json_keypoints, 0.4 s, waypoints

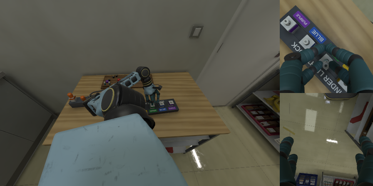R 411 -181 273, 0 0 -100, 0 100 0, 112, tips 19 -66 131, 19 66 131, -19 66 131, -19 -66 131. L 279 427 110, 30 -38 -88, -79 -61 0, 0, tips 19 4 130, 19 -9 130, -19 -14 131, -19 12 131. Base. Head 74 47. Camera 74 77 618, 18 65 -73, 96 -27 0
{"right": {"points": [411.6, -181.1, 393.4, 411.4, -247.1, 273.5, 411.4, -115.4, 273.4], "thumb": [18.6, -65.8, 131.2], "index": [18.6, 65.7, 131.2], "middle": [-18.6, 65.7, 131.2], "ring": [-18.6, -65.7, 131.2]}, "left": {"points": [243.3, 472.7, 214.8, 270.9, 421.0, 109.7, 286.7, 433.2, 109.7], "thumb": [18.6, 4.1, 130.2], "index": [18.6, -9.1, 130.3], "middle": [-18.6, -13.9, 130.8], "ring": [-18.6, 12.1, 130.9]}, "base": [0.0, 0.0, 0.000], "head": [1.295, 0.825]}

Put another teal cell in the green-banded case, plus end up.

{"right": {"points": [411.4, -181.1, 393.4, 411.3, -247.0, 273.5, 411.3, -115.3, 273.4]}, "left": {"points": [242.9, 472.6, 206.1, 270.6, 420.8, 101.0, 286.4, 433.1, 101.0], "thumb": [18.6, 2.1, 129.5], "index": [18.6, -5.6, 128.5], "middle": [-18.6, -9.5, 129.2], "ring": [-18.6, 7.6, 129.1]}, "head": [1.292, 0.824]}
